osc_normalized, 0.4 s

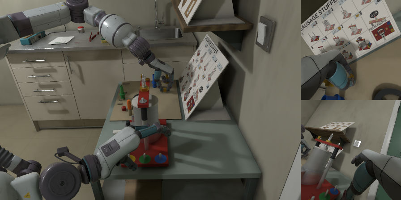R 823 -255 974, 54 51 -67, 63 28 72, 119, tips 21 -14 152, 30 130 154, 6 130 154. L 882 310 878, 0 1 -100, -99 -11 0, 2, tips 21 -41 153, 24 -74 155, 9 -53 89. Base. Camera 875 -734 1419, -6 86 -51, 100 4 -6

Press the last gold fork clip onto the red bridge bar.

[0.000, 0.000, 0.000, 0.000, 0.000, 0.000, -1.00, 0.000, 0.000, 0.000, 0.000, 0.000, 0.000, 0.000, 0.000, 0.000, -0.005, -0.005, 0.027, 0.000, 0.000, -0.007, 1.00, 0.000, 0.000, 0.000, 0.001, 0.006, -0.002, 0.000, -0.001, -0.024, 0.000, 0.000, 0.000]
